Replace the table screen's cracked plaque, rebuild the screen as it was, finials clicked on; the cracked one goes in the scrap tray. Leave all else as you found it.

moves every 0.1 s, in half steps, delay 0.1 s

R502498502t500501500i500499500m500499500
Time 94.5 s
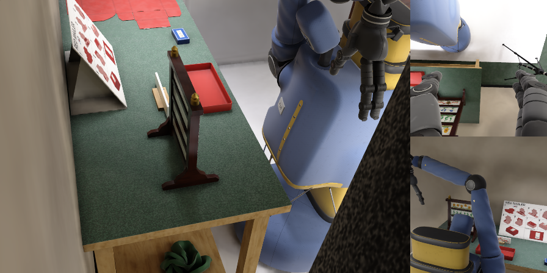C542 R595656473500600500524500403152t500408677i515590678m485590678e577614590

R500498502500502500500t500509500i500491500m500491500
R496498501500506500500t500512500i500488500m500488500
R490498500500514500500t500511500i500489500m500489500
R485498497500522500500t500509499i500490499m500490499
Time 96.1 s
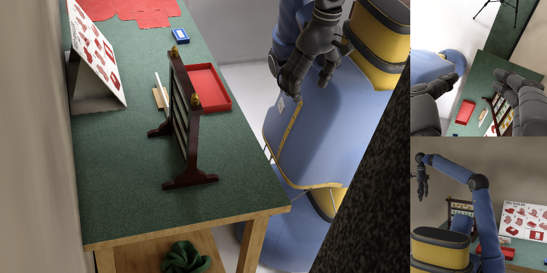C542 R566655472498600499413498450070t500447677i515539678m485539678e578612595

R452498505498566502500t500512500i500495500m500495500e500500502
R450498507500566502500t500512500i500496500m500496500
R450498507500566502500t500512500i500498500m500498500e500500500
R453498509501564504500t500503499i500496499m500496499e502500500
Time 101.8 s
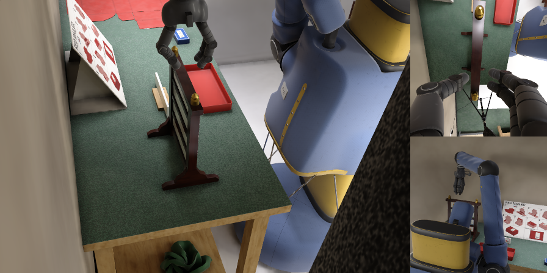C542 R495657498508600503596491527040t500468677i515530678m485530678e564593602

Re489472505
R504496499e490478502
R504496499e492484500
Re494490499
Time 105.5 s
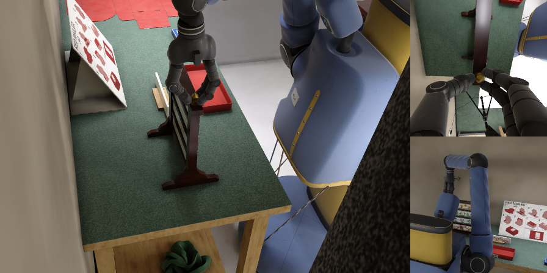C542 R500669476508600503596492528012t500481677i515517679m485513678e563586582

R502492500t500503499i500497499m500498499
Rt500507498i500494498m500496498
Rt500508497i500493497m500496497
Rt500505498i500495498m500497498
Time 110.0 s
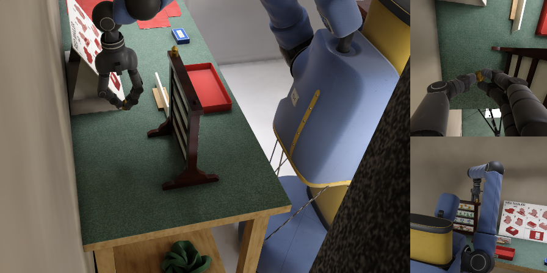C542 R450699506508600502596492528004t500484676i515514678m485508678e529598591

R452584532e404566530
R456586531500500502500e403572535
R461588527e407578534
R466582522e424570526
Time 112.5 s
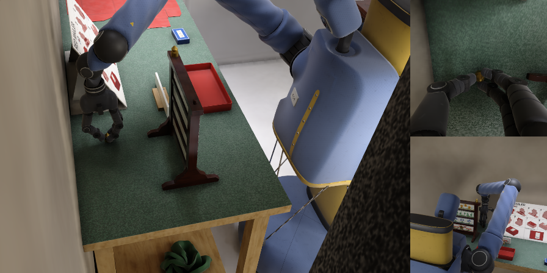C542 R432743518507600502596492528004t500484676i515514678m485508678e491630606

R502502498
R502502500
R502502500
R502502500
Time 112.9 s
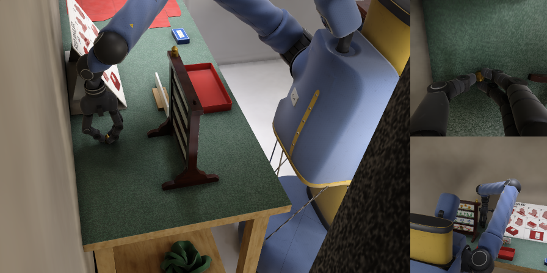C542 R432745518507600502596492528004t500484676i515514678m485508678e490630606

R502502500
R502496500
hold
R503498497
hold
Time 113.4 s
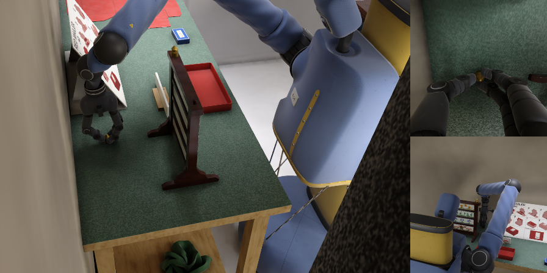C542 R432745518507600502596492528004t500484676i515514678m485508677e490630606

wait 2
Ri500496499
Rt500501500i500498500
Rt500499500i500501500
Rt500498500i500502500m500502500
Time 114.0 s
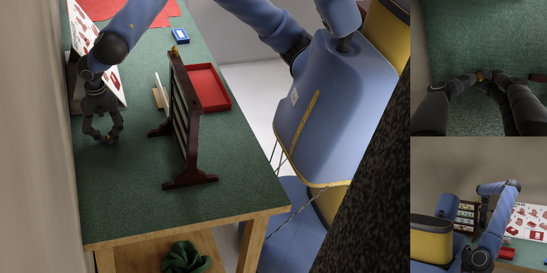C542 R432745518507600502596492528004t500484676i515514678m485508677e490630606

Rt500497500i500503500m500504500
Rt500496500i500504500m500505500
Rt500493500i500507499m500514500
Rt500496500i500507499m500516500
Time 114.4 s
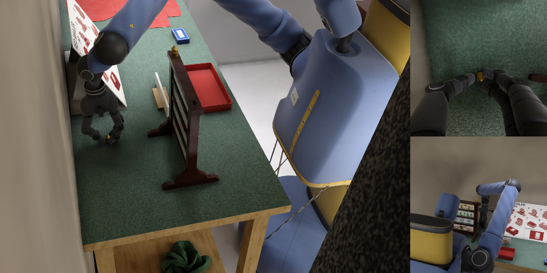C542 R432745518507600502596492528012t500480676i515518679m485511677e490631606

Rt500497500i500505499m500511500
Ri500501500m500504500
Rm500499501
hold
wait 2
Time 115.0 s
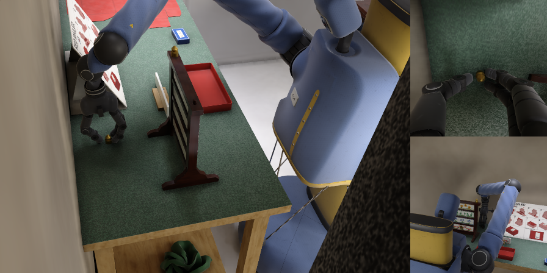C542 R432745518507600502596492528024t500476676i515523678m485523678e490630606

R502488500t500497501i500502501m500502500
R502478500t500492501i500508501m500508500
R503466497t500492500i500508500
R504458499
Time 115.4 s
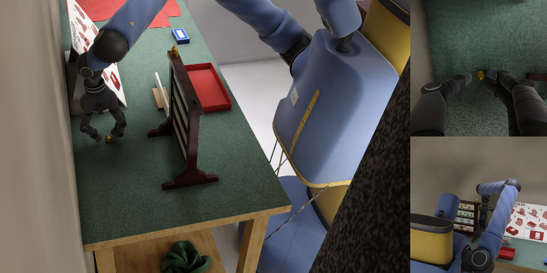C542 R432742518508600502596492528032t500472677i515526679m485526678e491630606

R507452503
R512448506
R518432508
R525416511
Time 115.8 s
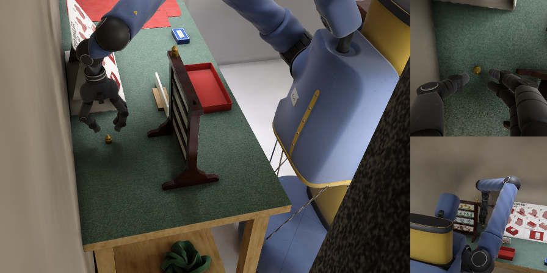C542 R433731519507600502596492528040t500468676i515531678m485530678e495625606

R531406511
R534404513e551450497
R536404512
R540404511
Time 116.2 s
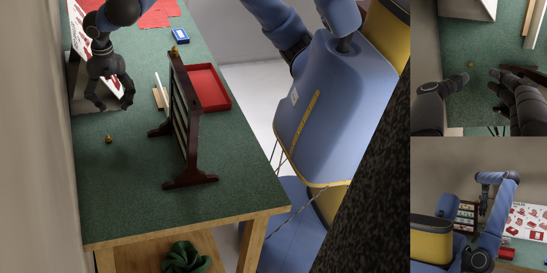C542 R440711522507600502596493528040t500468676i515531678m485530678e504614608

R542406513
R544406512e576442484
R548406512e585440478
R552406513e578450482
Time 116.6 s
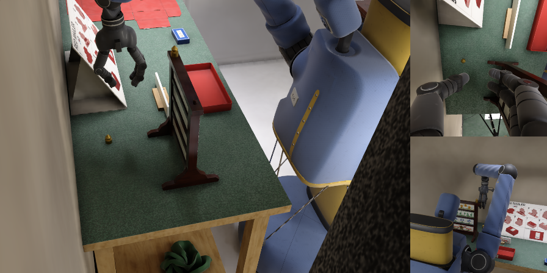C542 R449690525507600502596493528040t500468676i515531678m485530678e519602609

R555412514
R556416514
R562420512e586458480
R568424511e596456480
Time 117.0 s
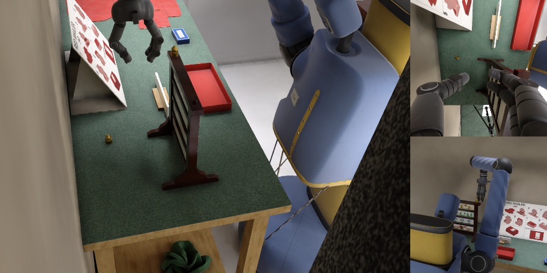C542 R461671528507600502596493528040t500468676i515531678m485530678e536592608

R574434510
R572446510
R566466510
R559482505502500498500
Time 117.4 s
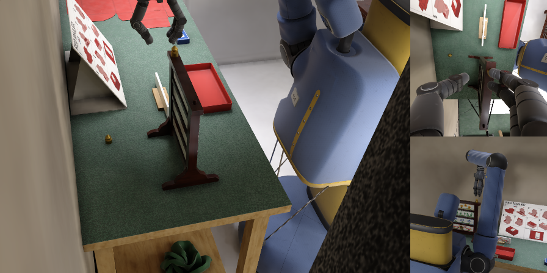C542 R474659530507600502596493528040t500468676i515531678m485530678e555584609

R544500502
R528512498
R512516499
R504512499
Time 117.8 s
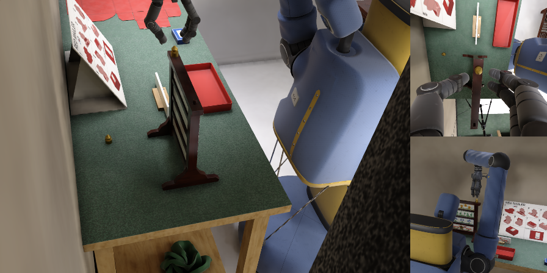C542 R484659531508600503596492528040t500468676i515531678m485530678e557582614

R503506497
hold
hold
hold
hold
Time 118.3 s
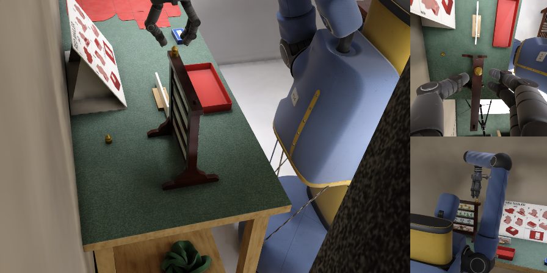C542 R484660531508600503596492528040t500468676i515531678m485530678e556583616

hold
R504500499
hold
hold
hold
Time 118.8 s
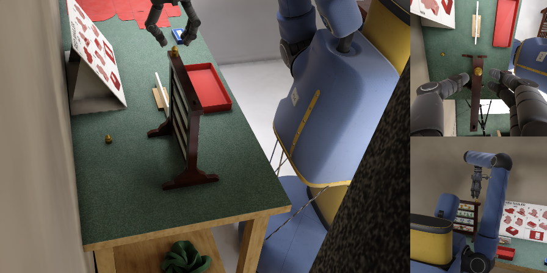C542 R484660531508600503596492528040t500468676i515531678m485530678e555583616

R500506502t500504500i500495500m500494500
R501516504
R499526504t500504500
R500532502t500504500i500495500m500494500
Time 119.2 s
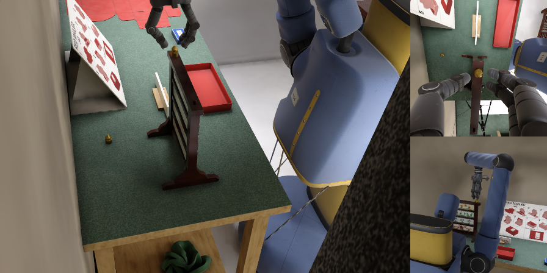C542 R484663532508600503596492528033t500471676i515527678m485526678e553584618

R502526500t500504500i500495500m500494500
R504516499t500504500
Rt500504500i500495500m500494500
Rt500504500i500495500m500494500
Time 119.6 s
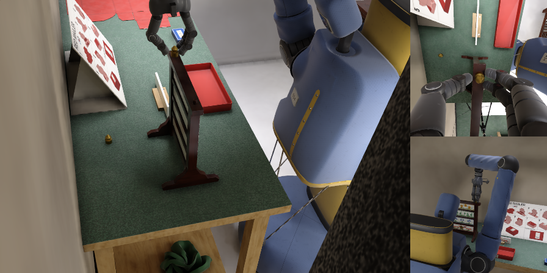C542 R484669532508600503596492528023t500476676i515522678m485520678e547586623

Rt500504500i500495500m500494500
Rt500504500i500495500m500494499
Rt500504500i500495500m500494499
Rt500504500i500495500m500495500
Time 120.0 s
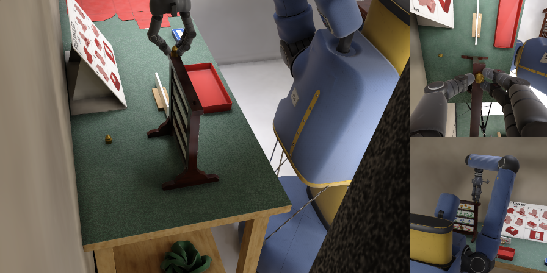C542 R484669532508600503596492528012t500480676i515516678m485514678e547586623

Rt500501500i500495500m500499500
Rt500499500i500495500
R502496498i500495500m500501499
R502494498i500495500
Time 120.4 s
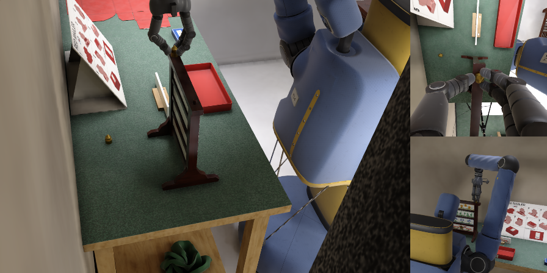C542 R484668532508600503596492528009t500481677i515511678m485513679e547586623

Rt500505498i500497498m500495498
Rt500509497i500494497m500491498
Rt500512495i500492495m500489496
Rt500510496
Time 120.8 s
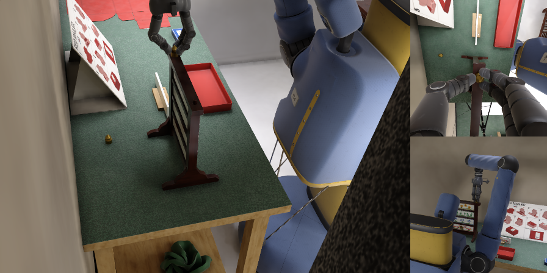C542 R484668532508600503596492528005t500484676i515510678m485512678e547586623

hold
hold
Rm500491497
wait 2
R502492500
R502490500
R504488499
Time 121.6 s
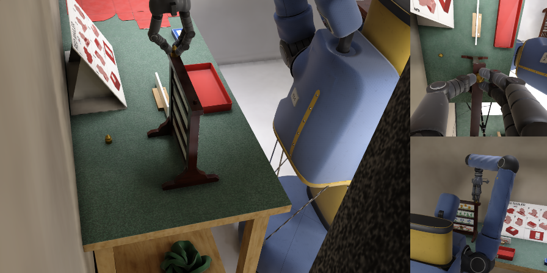C542 R484668532508600503596492528003t500484675i515509677m485511678e548586623

R503488497
R502488498
R502488498
R504488499
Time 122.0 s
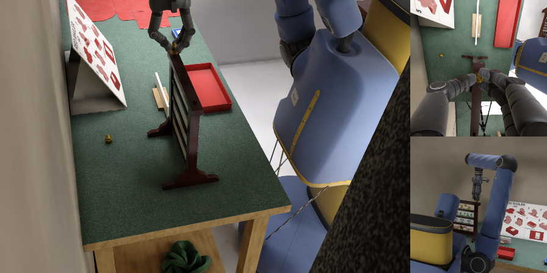C542 R484666532508600503596492528003t500484675i515509677m485511678e550585621

R504490499t500507498i500494498m500493497
R502492498t500506498i500496498m500494497
R502494498
hold
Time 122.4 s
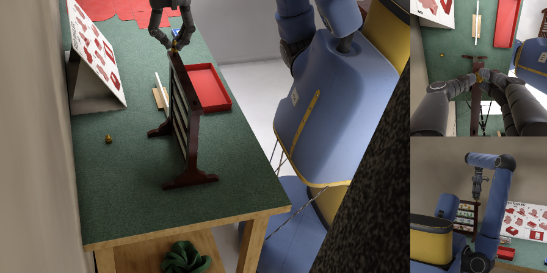C542 R484664532508600503596492527003t500484675i515509677m485511678e551584620

Rm500494498
hold
R502494498t500504499i500496499m500495498
R499486496t500503499i500497499m500496498
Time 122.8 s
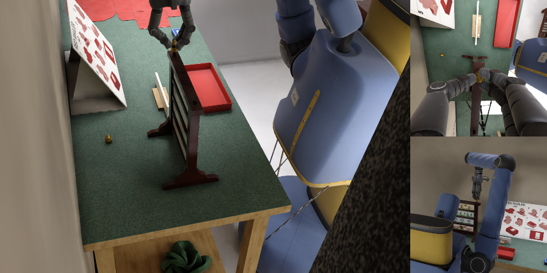C542 R484664532508600503596492528003t500484675i515509677m485511678e552584620

R486484493t500502500i500498500m500497499
R466490487
R445510484t500501500i500499500
R431538485m500498499
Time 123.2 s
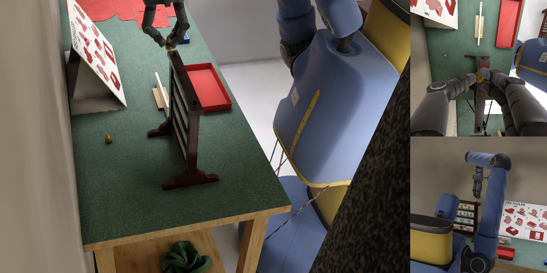C542 R478662530508600503596492528005t500483676i515510678m485511678e553584614

R428562492
R434576499
R445586502t500502499i500498499m500497499
R454594504
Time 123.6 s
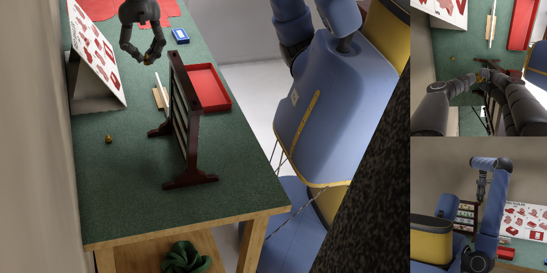C542 R462677529509600503596491528005t500483676i515510678m485511678e539590611

R463598509
R468598512
R474600512e434544534
R478602513
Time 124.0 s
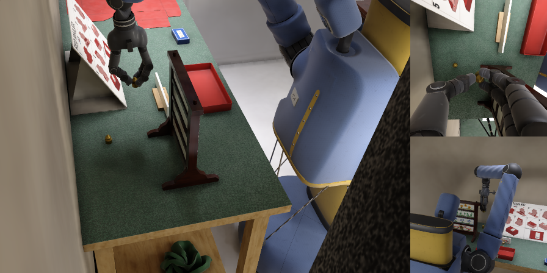C542 R454699532508600503596491528005t500483676i515510678m485511678e522600618

R483600514
R487602513e428562535
R491598512e426568535
R492590512e438560526
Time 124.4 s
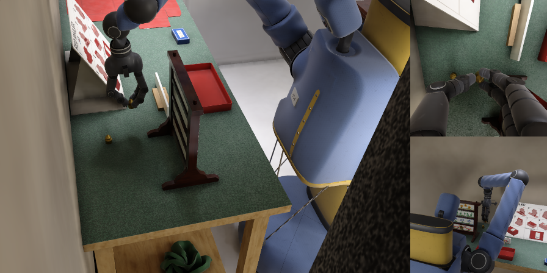C542 R450723535508600503596491528005t500483676i515510678m485511678e508611624

R497574507
R503558503
R502542502
R502526502
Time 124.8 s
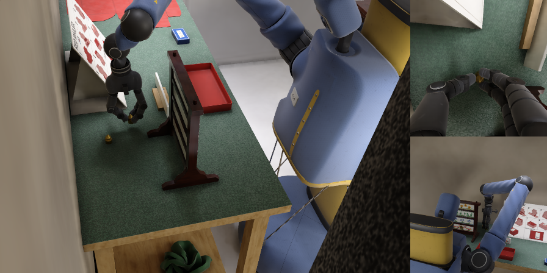C542 R449739536508600503596491528005t500483676i515510678m485511678e498621628

R502512500
hold
hold
hold
hold
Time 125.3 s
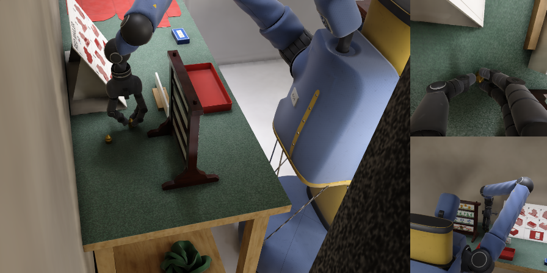C542 R449742537508600503596492528005t500483676i515510678m485511678e496623629

hold
R504502499500500502500
R504506499499500504500
R504506499497500505500
R504506499
R504506499
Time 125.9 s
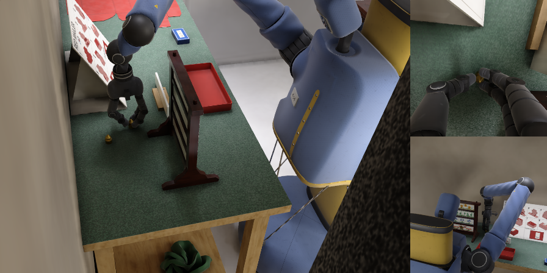C542 R449743537506600502596494528005t500483676i515510678m485511678e495624631

R502504500500500502500
R502502500
R502500500
R502502498
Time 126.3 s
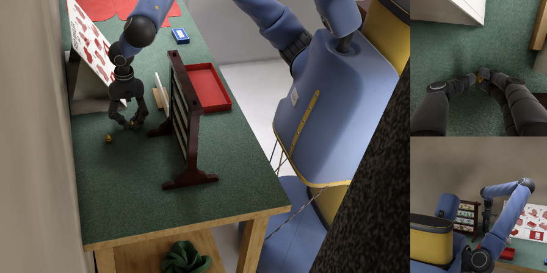C542 R449745537505600501596495528005t500483676i515509678m485511678e495624631

R502504498
R502496500
hold
hold
hold
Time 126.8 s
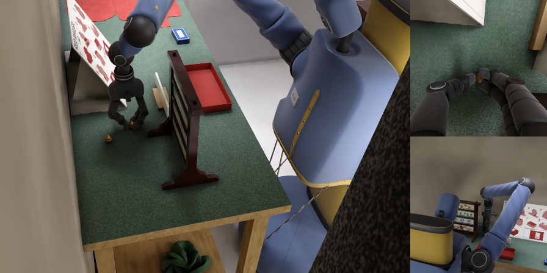C542 R449745537505600501596495528005t500483676i515509677m485511678e495624631

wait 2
Ri500499500
Rt500499500i500504500m500503500
Rt500495500i500510500m500509500
Rt500493500i500513500m500511500
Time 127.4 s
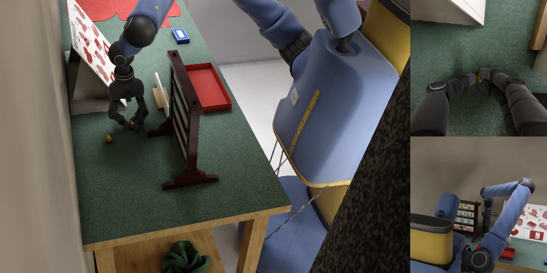C542 R449745537505600501596495528005t500483676i515510678m485511678e495624631

Ri500512501m500510500
Ri500509501m500508500
Ri500506501
hold
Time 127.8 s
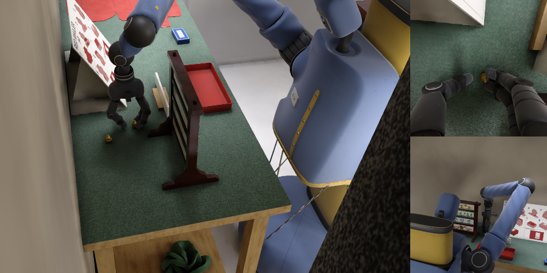C542 R449745537505600501596495528025t500476676i515524678m485524678e495624631

hold
Ri500498500m500498500
Ri500497500m500497500
hold
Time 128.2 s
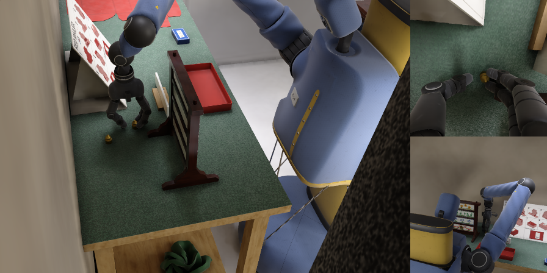C542 R449745537505600501596495528027t500476676i515525678m485525678e495624631

hold
hold
hold
R503488497t500493501i500507500m500507500
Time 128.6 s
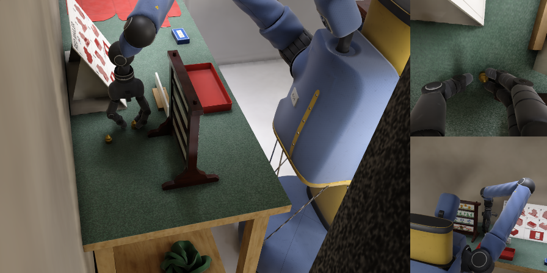C542 R449745537505600501596495528025t500476676i515523678m485523678e495624631

R503474497t500487501i500512500m500513500
R502454498m500512500
R503436495
R505416487
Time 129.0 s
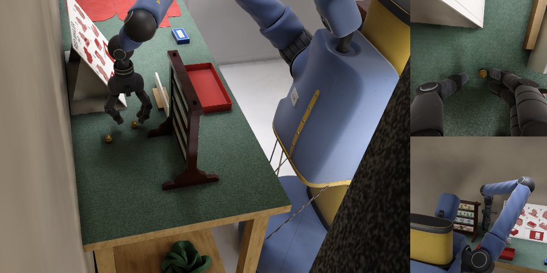C542 R449738536505600501596495528047t500465677i515534679m485534678e497622631

R507404476e538458471
R509398469e544454459
R513400466e542458458
R516402463e541462456
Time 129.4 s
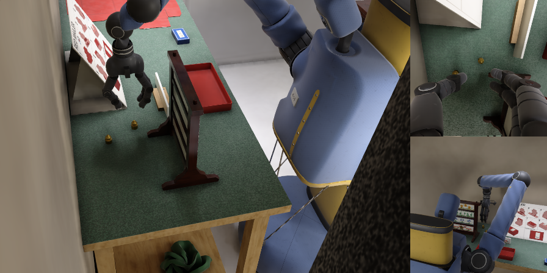C542 R450717531505600501596495528050t500463677i515535679m485536678e505613626

R520402461e544462451
R526404459e548464448
R530406460e551464447
R536408459
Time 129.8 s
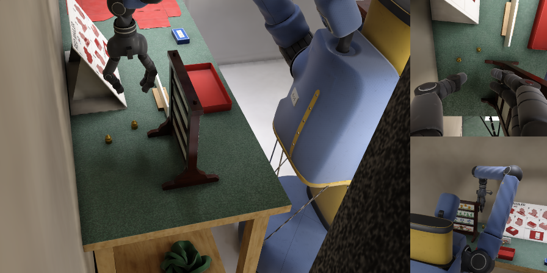C542 R455696523504600501596495528050t500463677i515535679m485536678e516604617

R542410458e569460441
R550416458e581456442
R560420459500500502500e577464450
R569428460e563472461
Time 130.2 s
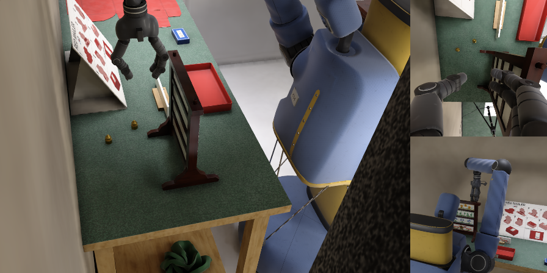C542 R464676514504600501596496528050t500463677i515535679m485536678e532594605

R576442464
R581458469
R582472475e541484499
R574488481e535486508
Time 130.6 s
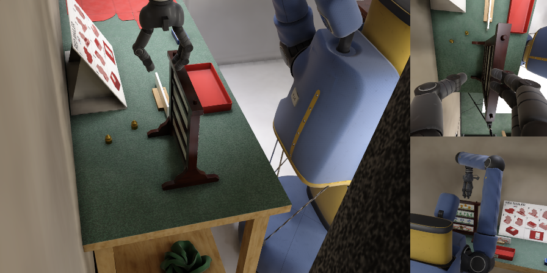C542 R478666507503600501596497528050t500463677i515535679m485536678e545588600

R561500488e514492517
R542508494e490500521
R524512497
R514514497
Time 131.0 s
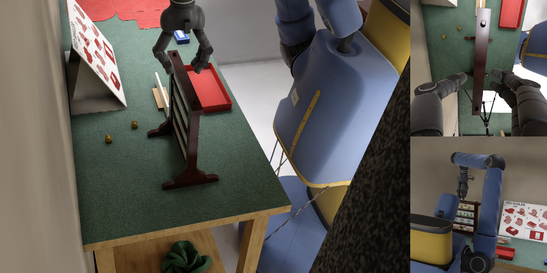C542 R492666504503600502596497528050t500463677i515535679m485536678e549586604

R508514498
hold
R502500498
hold
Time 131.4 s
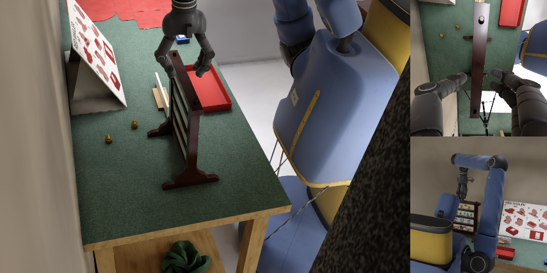C542 R493668504504600501596496528050t500463677i515535679m485536678e546587606

hold
hold
R502506500t500505500i500495500m500496500
R502516498t500506500i500494500m500495500
R502526498t500506500m500495500
